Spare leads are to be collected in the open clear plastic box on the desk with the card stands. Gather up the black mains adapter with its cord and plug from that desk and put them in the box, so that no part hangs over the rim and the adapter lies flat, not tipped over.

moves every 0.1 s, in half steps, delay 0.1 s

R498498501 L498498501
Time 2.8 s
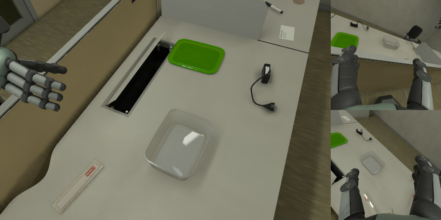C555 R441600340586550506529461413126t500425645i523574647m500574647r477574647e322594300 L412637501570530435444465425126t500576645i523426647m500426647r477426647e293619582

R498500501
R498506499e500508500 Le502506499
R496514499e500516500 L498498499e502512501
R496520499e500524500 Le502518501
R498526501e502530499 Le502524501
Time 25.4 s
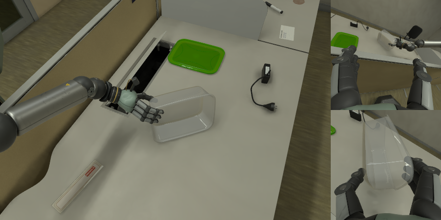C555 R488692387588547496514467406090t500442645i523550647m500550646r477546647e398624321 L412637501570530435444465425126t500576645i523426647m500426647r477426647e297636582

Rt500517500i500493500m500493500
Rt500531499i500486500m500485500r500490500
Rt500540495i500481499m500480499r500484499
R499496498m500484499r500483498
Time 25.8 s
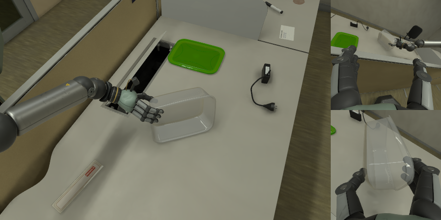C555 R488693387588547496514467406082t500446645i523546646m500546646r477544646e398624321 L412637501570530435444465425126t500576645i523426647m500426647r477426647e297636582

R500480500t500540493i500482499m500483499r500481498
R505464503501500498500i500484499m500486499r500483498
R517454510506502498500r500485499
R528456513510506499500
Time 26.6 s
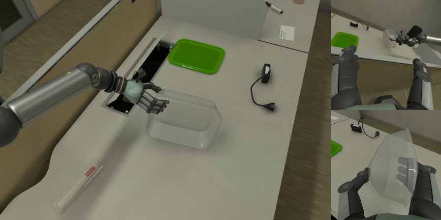C555 R495682391588547498506484401061t500457645i523535645m500536645r477533645e400621323 L412637501570530435445465425126t500576645i523426647m500426647r477426647e297636582

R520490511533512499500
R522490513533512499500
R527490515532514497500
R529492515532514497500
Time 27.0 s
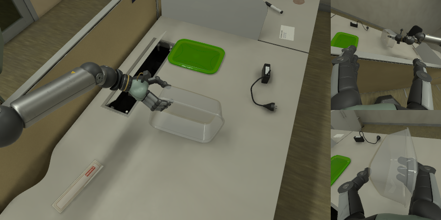C555 R500681393588547502497509400060t500457645i523535645m500535645r477533645e401622324 L412637501570530435445465425126t500576645i523426647m500426647r477426647e297636582

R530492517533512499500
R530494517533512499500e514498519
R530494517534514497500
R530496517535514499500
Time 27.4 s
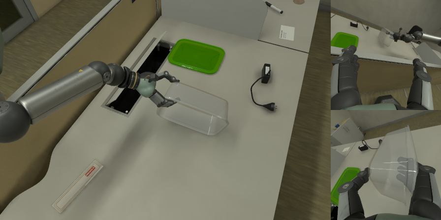C555 R507679397589545504487533407060t500457645i523535645m500535645r477533645e404623328 L412637501570530435445465425126t500576645i523426647m500426647r477426647e297637582

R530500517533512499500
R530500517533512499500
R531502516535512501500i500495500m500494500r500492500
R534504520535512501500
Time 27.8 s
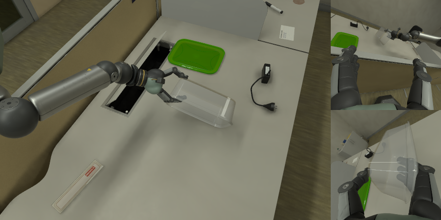C555 R514679401590543506479556420060t500457645i523533645m500535645r477533645e408625332 L412637501570530435444465425126t500576645i523426647m500426647r477426647e297637582

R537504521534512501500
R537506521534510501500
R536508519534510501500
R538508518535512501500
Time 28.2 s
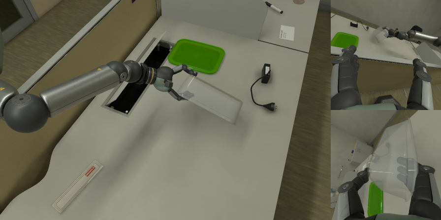C555 R523680405591540508473574438060t500456645i523533645m500535645r477534645e411627337 L412637501570530435445465425126t500576645i523426647m500426647r477426647e297637582

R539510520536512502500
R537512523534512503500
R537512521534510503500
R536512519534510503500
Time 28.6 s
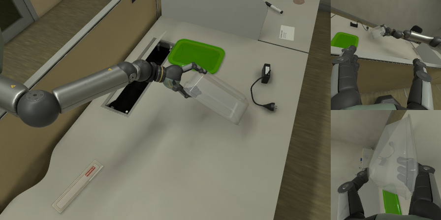C555 R531681410593537508469587462060t500456645i523533645m500535645r477535645e415632343 L412637501570530435445465425126t500576645i523426647m500426647r477426647e297637582

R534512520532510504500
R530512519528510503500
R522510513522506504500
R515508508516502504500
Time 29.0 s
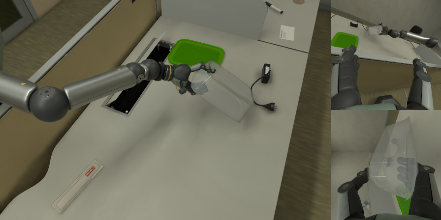C555 R539682414594534508468593485061t500456645i523533645m500535645r477534645e419637350 L412637501570530435445465425126t500576645i523426647m500426647r477426647e297637582

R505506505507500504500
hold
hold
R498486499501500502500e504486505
